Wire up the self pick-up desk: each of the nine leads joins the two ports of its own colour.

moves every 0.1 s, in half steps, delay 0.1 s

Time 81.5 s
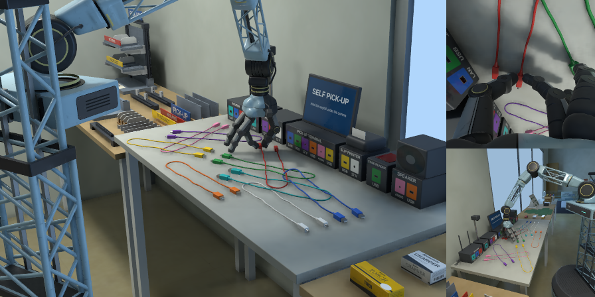C519 R524665741499600506402500478007t500483675i530606671m500513677r470606671e495509666

R500452500i500492504r500492504
R500456500
R500468500
R500484500i500496502r500496502
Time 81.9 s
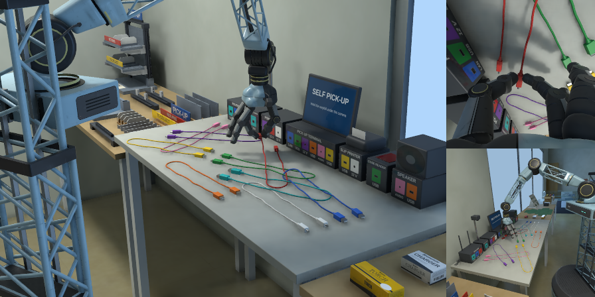C519 R524657741499600506402501478007t500483675i530598675m500513677r470598675e493504664

hold
hold
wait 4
R502500499
hold
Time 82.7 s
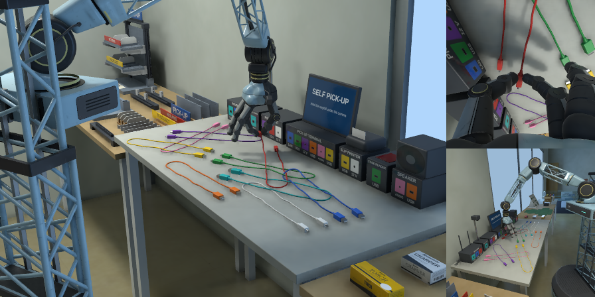C519 R524656741499600506402500478007t500483675i530595676m500513677r470595676e493503663

hold
hold
R488480513498524501500
R474462527498550501500
R462460540500572500500
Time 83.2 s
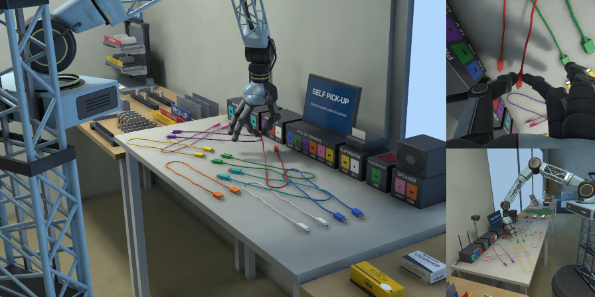C519 R523654742499600506401500488007t500483675i530595676m500513677r470595676e490500667

R458476541500582500500
R459492543500588500500
R461504544498588501500
R476524545500588500500
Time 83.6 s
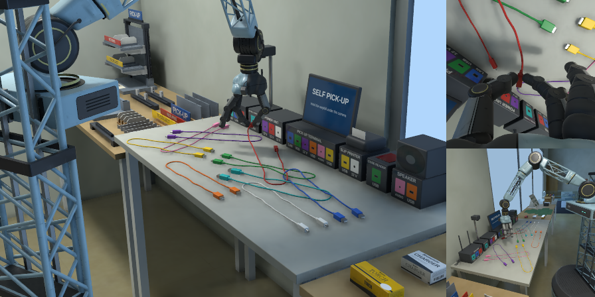C519 R515650751502600506410500545007t500483675i530595676m500513677r470595676e478493682

R499544543500582500500
R525556538500556500500
R540552532500524500500
R545534524
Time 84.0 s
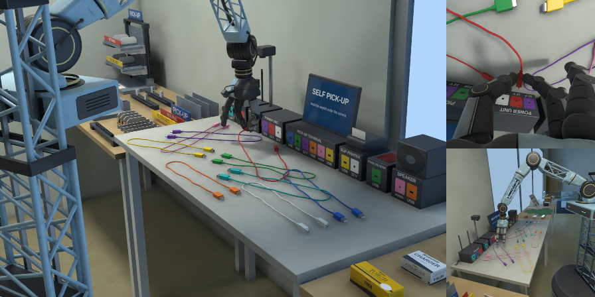C519 R516659759504600504441500581007t500483675i530595676m500513677r470595676e476502694

R538516516499500498500
R521502511
hold
R500498500502500499500
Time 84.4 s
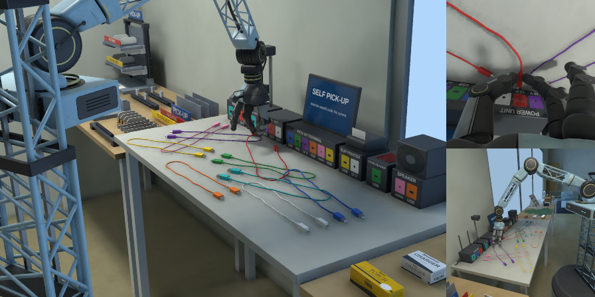C519 R522662762505600503442500581007t500483675i530595676m500513677r470595676e477507695

hold
hold
R509500512
R517498523500502500500
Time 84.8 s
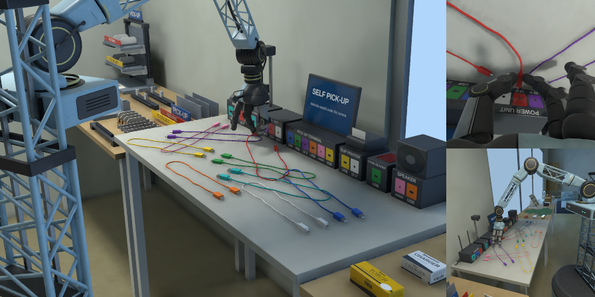C519 R523662762505600504442500581007t500483675i530595676m500513677r470595676e478507695

R525498527
R525498522500502500500
R520500514
R514500510
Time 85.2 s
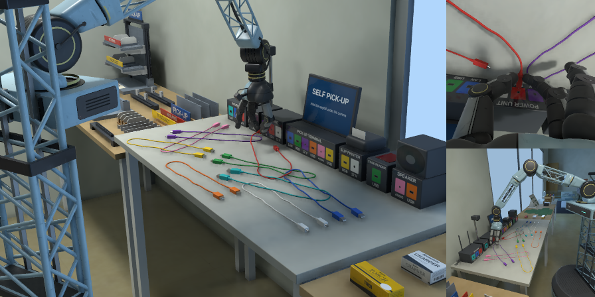C519 R527662767505600504443500582007t500483675i530595676m500513677r470595676e479511696

R511500507
R511498507
hold
hold
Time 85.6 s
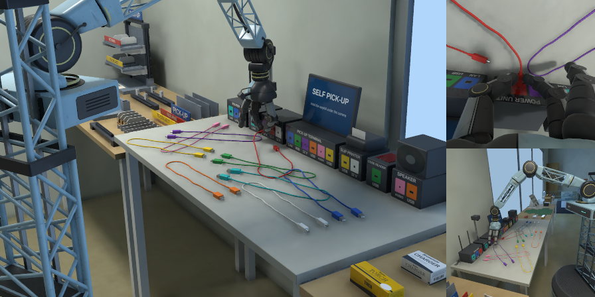C519 R530662768505600504443500582007t500483675i530595676m500513677r470595676e480513697

hold
R503500501t500524488i500501499m500465480r500501499
R506500504t500530484m500457473
R508500505m500457472
R514500508t500530484i500499500r500499500
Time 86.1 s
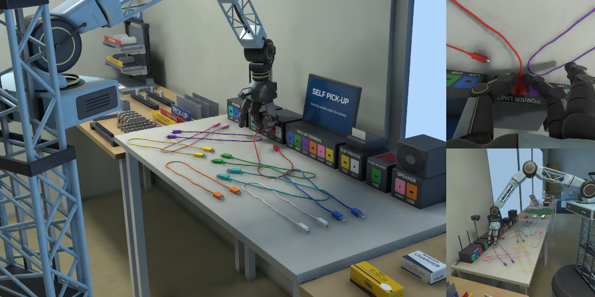C519 R530662769505600504443500582006t500484675i530595676m500513677r470595676e480513697

R516498509m500456472
R517498511
R516498509
R514498508
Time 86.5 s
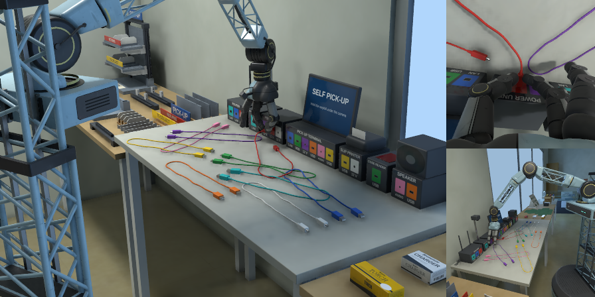C519 R531662769505600503442500581006t500484675i530594676m500513677r470595676e480514697

R508498505
R503498503
R501498502
R498498501
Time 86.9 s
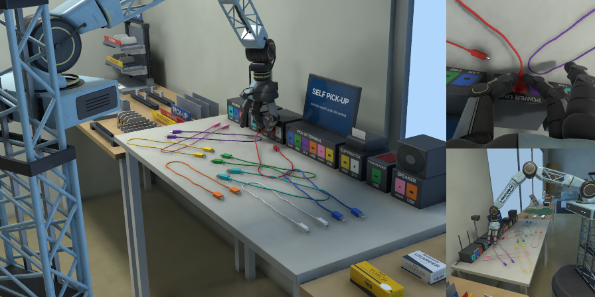C519 R531662769505600504441500581006t500484675i530594676m500513677r470595676e480514697

R497498499
hold
hold
R500498500
R503498501
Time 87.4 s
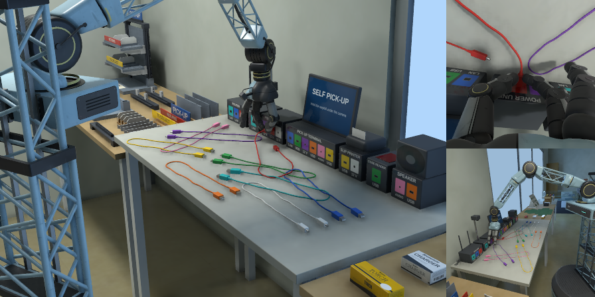C519 R531662769505600504442500581006t500484675i530594676m500513677r470595676e480513697

R506498504
R511498507
R514498508
R517498511
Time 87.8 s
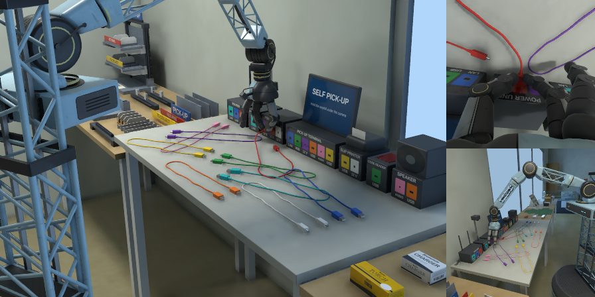C519 R531662769505600504441500581006t500484675i530594676m500513677r470595676e480514697

hold
hold
R511498507
R506498504
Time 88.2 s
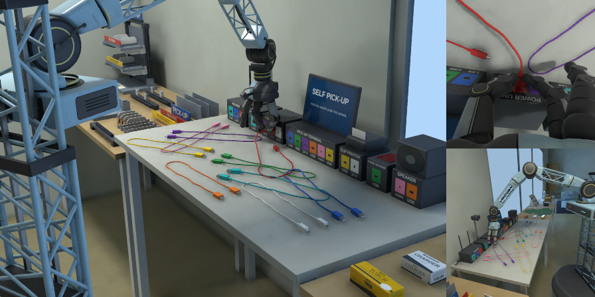C519 R531662769505600504441500581006t500484675i530594676m500513677r470595676e480514696

R501498502
R497498499
R497498499
hold
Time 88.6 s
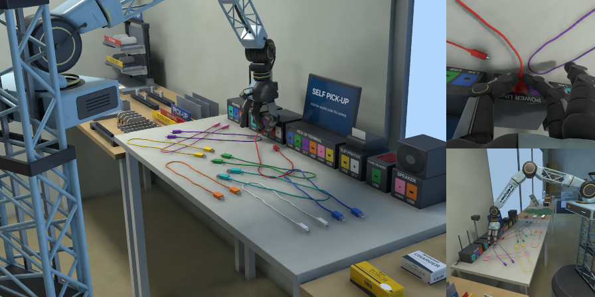C519 R531662769505600504441500581006t500484675i530594676m500513677r470595676e480513697

hold
Rt500516493m500476488
Rt500501500m500499500
Rt500499500m500501500
hold
Rt500500499m500500499
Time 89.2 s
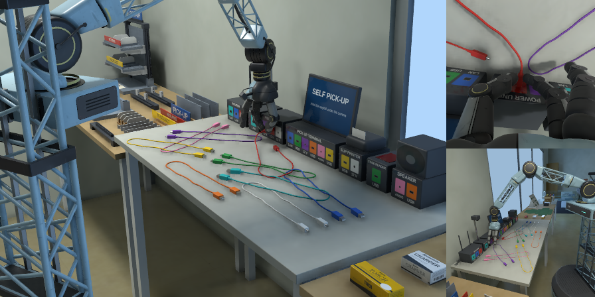C519 R531662769505600504442500581010t500482675i530594676m500515678r470595676e480513697

Rt500499499i500502499m500500499r500502499
Rt500496499m500503499r500503499
Rm500504500
Rt500497500m500503500r500503499
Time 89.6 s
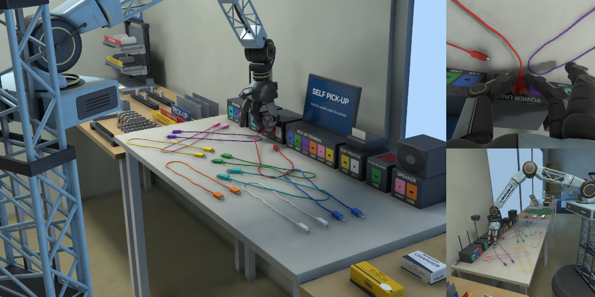C519 R530662769505600504442500582015t500479674i530595675m500517677r470596675e480513697

Rt500500501r500502499
R496488500t500501500
R485470493
R466448489500490500500t500501500
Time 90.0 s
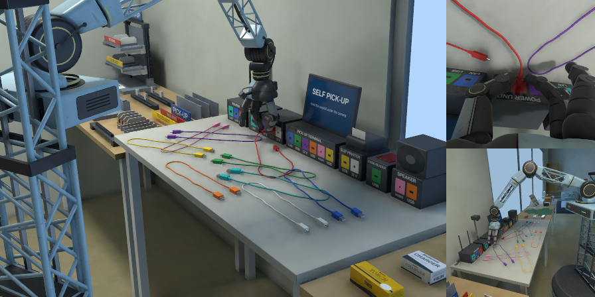C519 R530660769505600504443500582017t500479675i530596675m500519677r470597675e479513697

R443432485500466500500t500500501i500510495m500501500r500509495
R421432493500442500500t500499501i500515492m500501501r500516491
R402444507499424503500t500498501i500521488r500516490
R393464523499412503500i500518488m500501500r500515490
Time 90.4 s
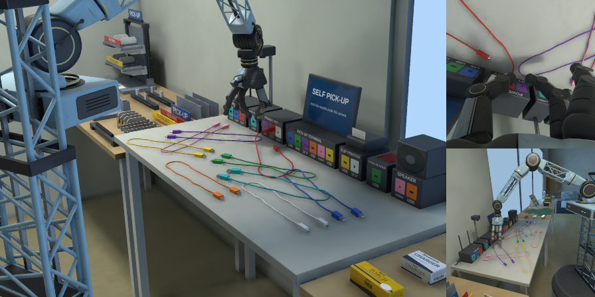C519 R515646768504600506418500557018t500478676i530610668m500520678r470611667e475496690

R395476528498408501500i500514490m500501500r500512491
R400484529498408501500
R405490527498408501500i500504496r500506495
R407498526499408503500i500502498
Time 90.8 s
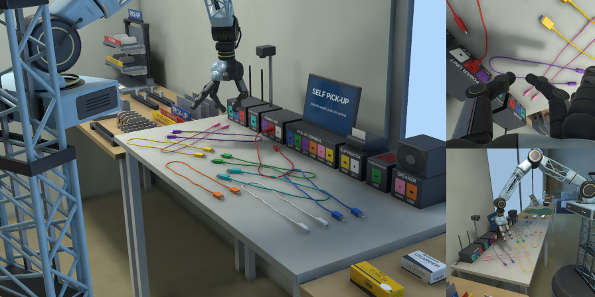C519 R494643774500600506400501496020t500478676i530624658m500521678r470622659e474494689

R409500525501408502500
R405504525501408502500i500505496
R404506528500408500500
R400516529500410500500i500503498
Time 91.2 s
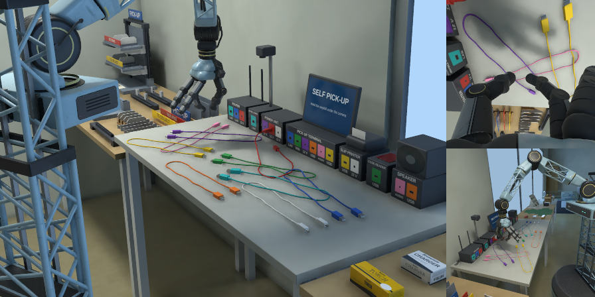C519 R475643779497600504423500436020t500478676i530624657m500521678r470624657e475497690

R394524531500410500500
R400534529501418502500
R414546526499432503500
R441554518500454500500e501552536
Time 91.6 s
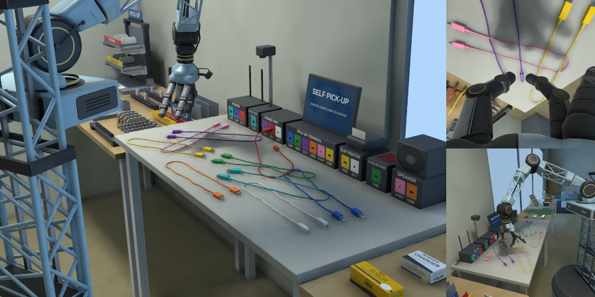C519 R455650785494600501471500404020t500478676i530624658m500521678r470624657e475505698

R467554510500472500500
R488540502500488500500
R497520499500496500500
hold
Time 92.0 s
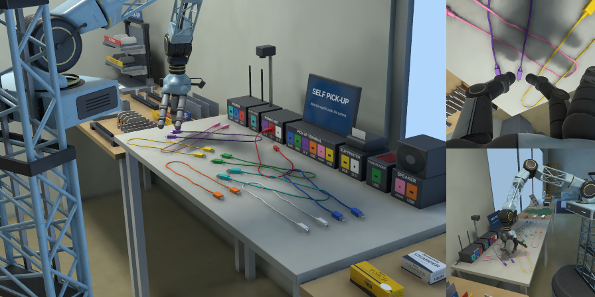C519 R451658786495600500484499401020t500478676i530624658m500521678r470624657e475512702

hold
hold
R492516501501496502500
R481534501503492501500
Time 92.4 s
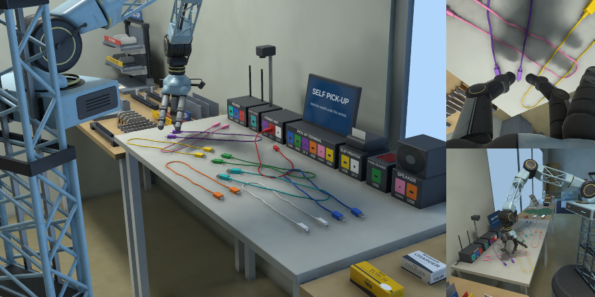C519 R451659786494600500485500401020t500478676i530624658m500521678r470624657e475513702

R479548501503490501500
R484550502503492501500
R492544501
R497534499500498500500
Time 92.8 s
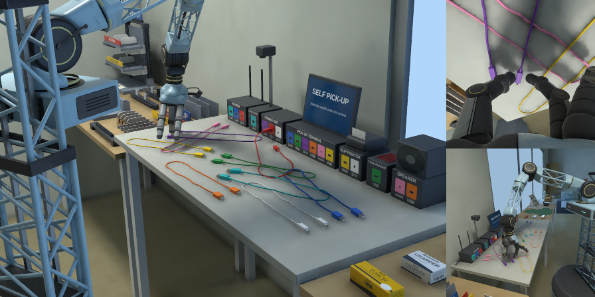C519 R447668786493600501490501400020t500478676i530624658m500521678r470624657e475518705

R500518500
hold
hold
Rt500503500m500497500
Rt500504500m500496500
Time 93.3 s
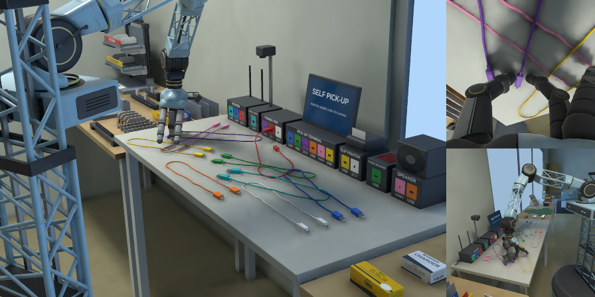C519 R447670786494600501491501400019t500478676i530624658m500521678r470624657e475520707

hold
Rt500504500m500496500
Rt500504500m500496500
Rt500504500m500496500
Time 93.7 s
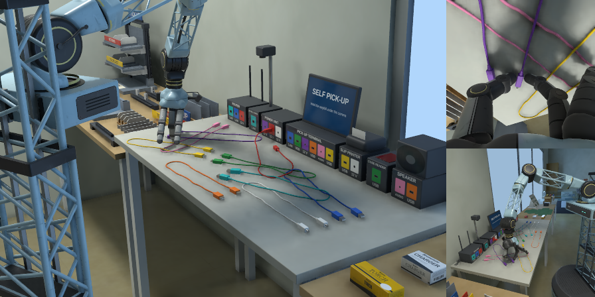C519 R447670787494600502491501400013t500480676i530624658m500516678r470624657e474520707

Rt500501500m500499500
Rt500506497i500499500m500491496r500498502
Rt500512495i500496504m500482492r500493506
Rt500517493i500492506m500475488
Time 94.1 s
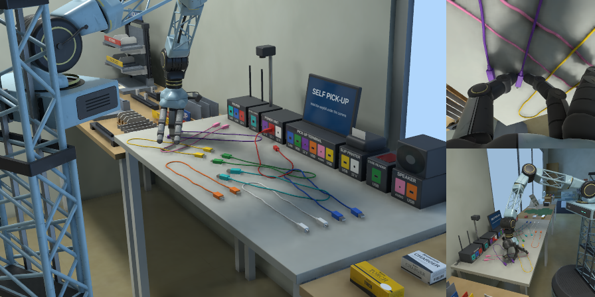C519 R447671787494600502491501400009t500482675i530622660m500514677r470623658e474520707

R501500497i500492506m500477489r500492506
R501494497i500492506r500492506
R499484498i500492505m500477489r500492506
R500472500i500492505r500492505
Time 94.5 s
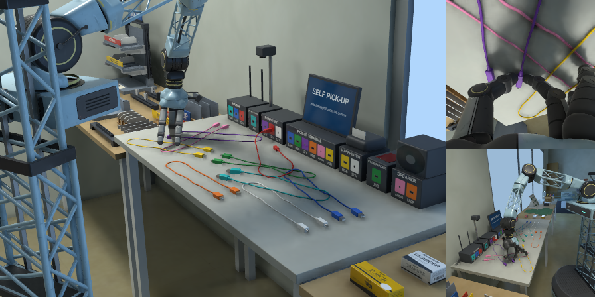C519 R447670786494600501491501400007t500483675i530613667m500513677r470614666e475519706

R500462500i500492505r500492505
R500454500i500492505r500492505
R499452498i500492504r500492505
R500454500i500495502r500492504
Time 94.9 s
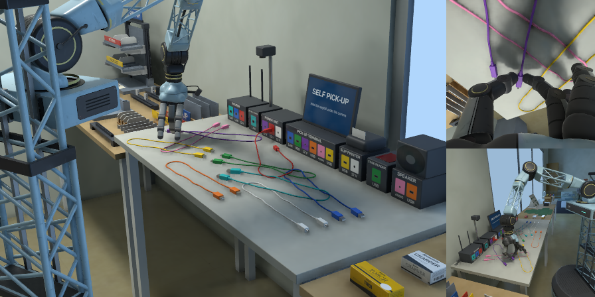C519 R447662786494600501491501400007t500483675i530603673m500513677r470605672e474513703

R502468499i500497501
Ri500496502
Ri500496502r500496501
R498500501
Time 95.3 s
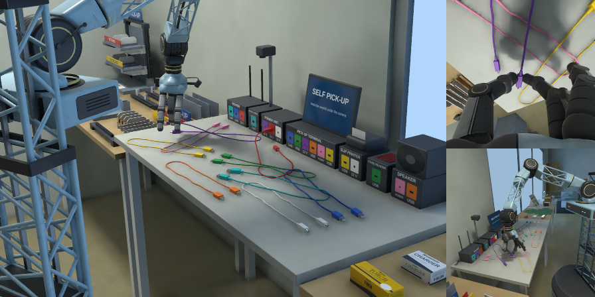C519 R447657786494600501491500400007t500483675i530597675m500513677r470597675e474511702

hold
hold
hold
R521474494500518500500
R546450487500540500500
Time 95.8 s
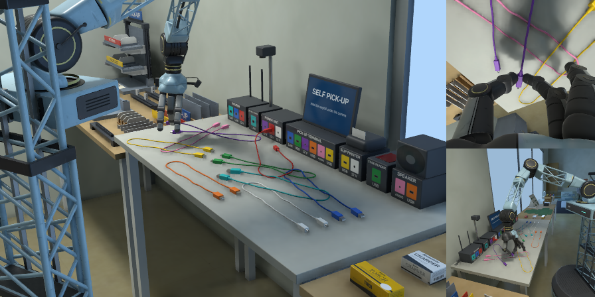C519 R447657786494600501490500400007t500483675i530595676m500513677r470594676e474510701

R571436478501566502500
R582444474501582502500
R585454475501590502500
R581462476501592502500e494454466
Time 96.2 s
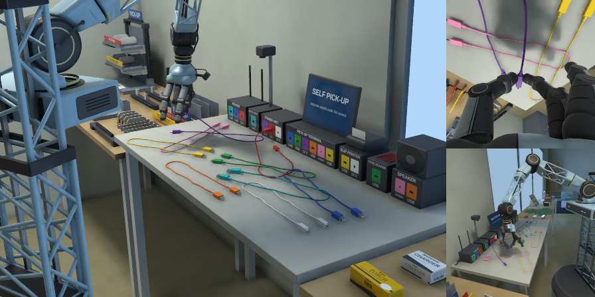C519 R461645782494600505445501416007t500483675i530595676m500513677r470594676e474497692

R579474477498592501500e489462476
R579484477500592500500
R575494478500592500500
R574504476500592500500
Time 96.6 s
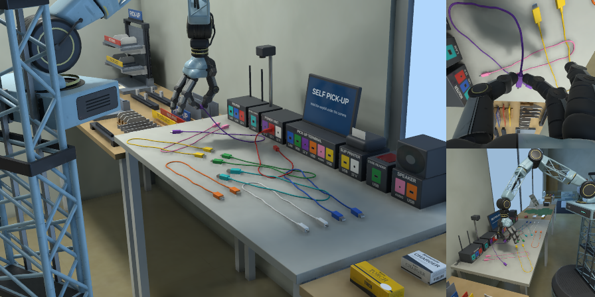C519 R477640777498600508406500467007t500483675i530595676m500513677r470594676e471491689

R575516478500592500500
R576528480502592499500
R578536479501592497500
R580542481499590498500
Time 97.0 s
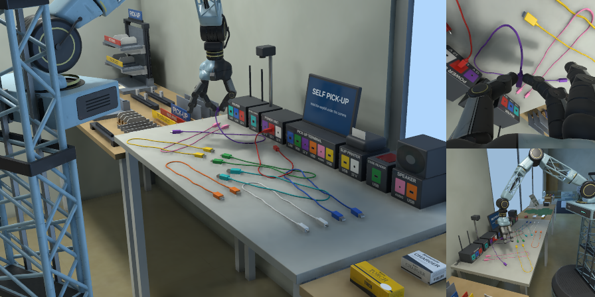C519 R493644773503600509405500531007t500483675i530595676m500513677r470594676e468491693

R582556486499586498500
R584566496501578497500
R574566509501552497500
R561556520502524499500
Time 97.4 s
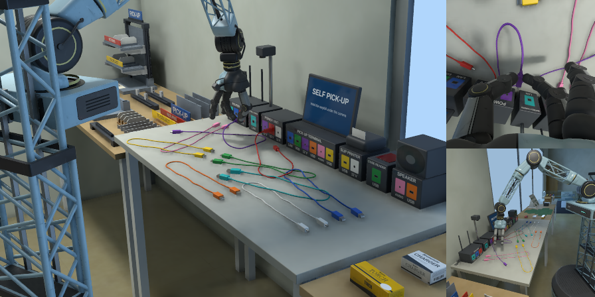C519 R510655771507600506438500579007t500483675i530595676m500513677r470594676e469501701

R545536524
R536516521499500498500
R519504512
R506500504
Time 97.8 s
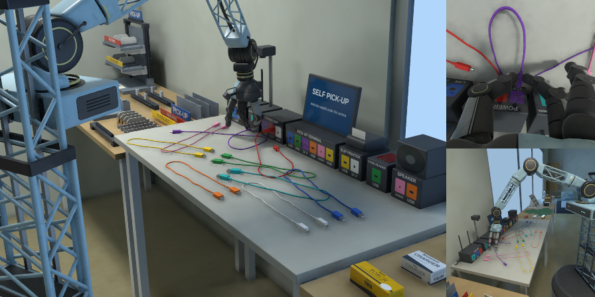C519 R519662775508600505443500582007t500483675i530595676m500513677r470594676e473510703

hold
R500498500
hold
R503500503
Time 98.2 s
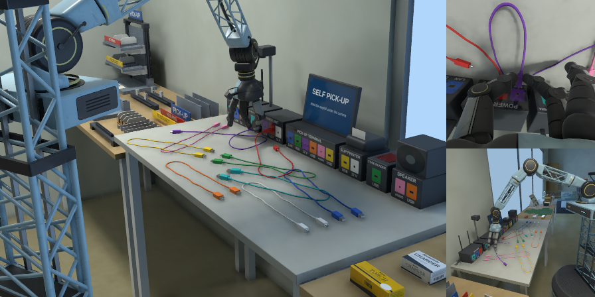C519 R519662775508600505442501582007t500483675i530595676m500513677r470594676e472509703

R508498505
R512498510
R515498511
R514500510
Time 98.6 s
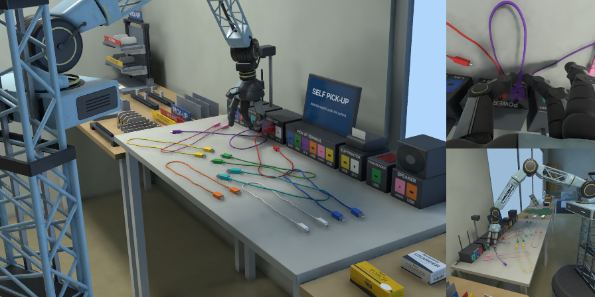C519 R521662777508600505442501582007t500483675i530595676m500513677r470594676e473511703

R513500506
R510500505
R510500505
R508500505
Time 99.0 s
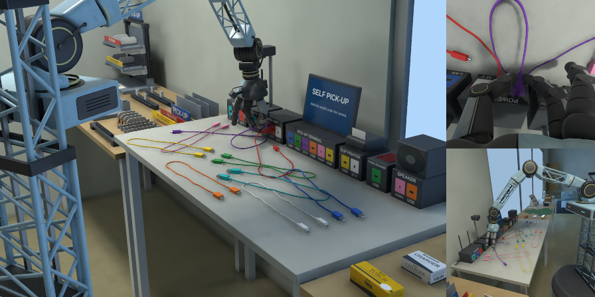C519 R523662778508600505442501582007t500483675i530595676m500513677r470594676e474513703

hold
R503498501
hold
hold
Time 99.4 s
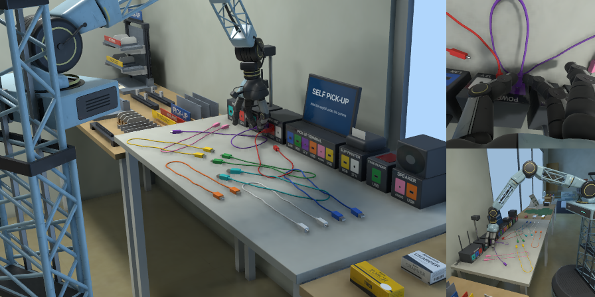C519 R524662778508600505442501582007t500483675i530595676m500513677r470594676e474514703

R504498500t500524488i500501499m500466481r500502500
R505498502t500529484m500458474
R508500504t500530484m500457473r500501500
R510500505i500499500r500499500
